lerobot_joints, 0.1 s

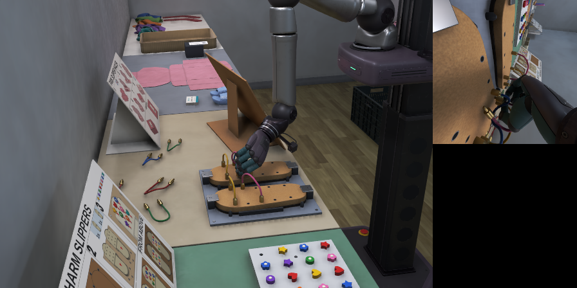R joints -17 74 5 104 -15 -59 -74, 558 228 56, 83 -9 -56, 9 100 -3, 0, tips 17 36 106, 19 55 108, 6 43 73, -10 40 65, -21 39 59. Torso joints 826. Base. Camera 737 1403 689, -10 -90 -42, -99 13 -4
{"j1.pos": -17.4, "j2.pos": 74.2, "j3.pos": 5.0, "j4.pos": 103.8, "j5.pos": -15.4, "j6.pos": -59.3, "j7.pos": -74.1, "grip.pos": 0, "thumb_x.pos": 16.6, "thumb_y.pos": 35.6, "thumb_z.pos": 106.2, "index_x.pos": 18.7, "index_y.pos": 54.6, "index_z.pos": 108.3, "middle_x.pos": 6.4, "middle_y.pos": 43.5, "middle_z.pos": 72.7, "ring_x.pos": -9.7, "ring_y.pos": 40.0, "ring_z.pos": 64.7, "little_x.pos": -21.3, "little_y.pos": 38.9, "little_z.pos": 58.9, "t1.pos": 825.5, "forward.pos": 0.0, "left.pos": 0.0, "turn_left.pos": 0.0}

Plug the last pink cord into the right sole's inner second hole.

{"j1.pos": -17.4, "j2.pos": 75.1, "j3.pos": 4.9, "j4.pos": 103.3, "j5.pos": -15.5, "j6.pos": -59.4, "j7.pos": -74.1, "grip.pos": 0, "thumb_x.pos": 19.7, "thumb_y.pos": 55.1, "thumb_z.pos": 93.5, "index_x.pos": 22.6, "index_y.pos": 35.7, "index_z.pos": 94.5, "middle_x.pos": 6.4, "middle_y.pos": 43.5, "middle_z.pos": 69.7, "ring_x.pos": -9.7, "ring_y.pos": 40.0, "ring_z.pos": 61.7, "little_x.pos": -20.2, "little_y.pos": 38.7, "little_z.pos": 56.3, "t1.pos": 825.3, "forward.pos": 0.1, "left.pos": 0.0, "turn_left.pos": 0.0}
